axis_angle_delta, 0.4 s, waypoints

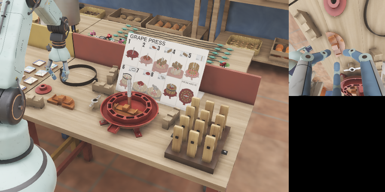R 445 161 137, -14 -1 -99, 66 -75 -9, 37, tips 0 -26 147, 23 13 147, -23 13 147. Base. Camera -554 -740 946, 74 35 -58, 43 -90 2

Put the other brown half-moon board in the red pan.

position: -1.5 -1.1 -7.2; rotation: -0.13 0.37 -0.92 10.9; gripper: 3.8; thumb: 0.0 0.0 0.0; index: 0.0 0.0 -0.1; middle: 0.0 0.0 0.0
base: 0.0 0.0 0.0
